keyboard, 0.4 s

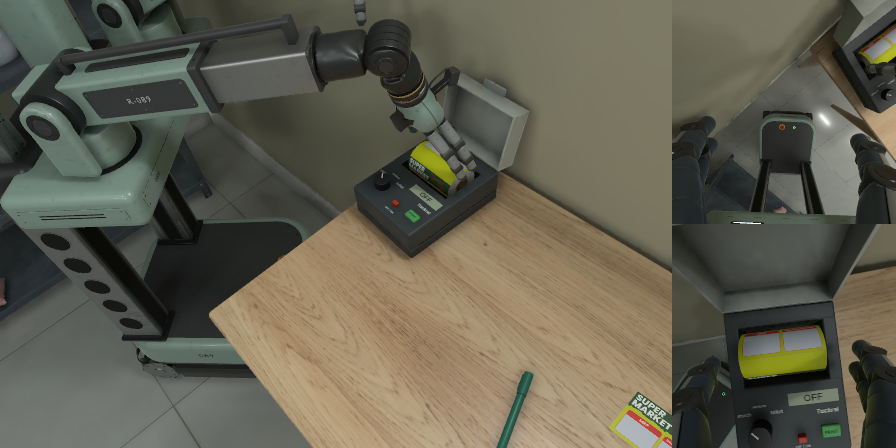R 69 669 705, 28 95 16, 53 -1 -85, 126, tips 0 -72 146, 12 74 147, -12 73 147. L -32 504 951, 1 100 0, -9 0 -100, 126, tips 0 75 145, 12 -74 147, -12 -74 147. Camera 801, -13 76 63, 99 16 0

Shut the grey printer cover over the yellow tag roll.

R> d14 r43 w9 i4 e19 l9 thumb 0 -1 0
